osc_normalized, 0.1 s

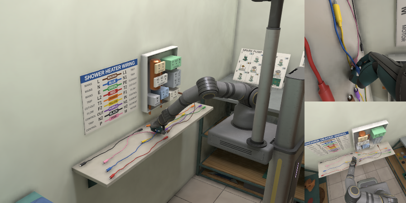R 523 138 2, 8 -48 -87, 99 17 0, 0, tips 15 33 90, 17 41 90, 6 38 53. Base. Camera -471 1410 835, 59 -72 -37, -77 -63 1

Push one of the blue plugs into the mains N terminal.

[-0.001, 0.000, 0.022, 0.000, 0.000, 0.000, 1.00, 0.001, 0.009, -0.005, 0.000, 0.000, 0.000, 0.000, 0.000, 0.000, 0.000, 0.000, 0.000]
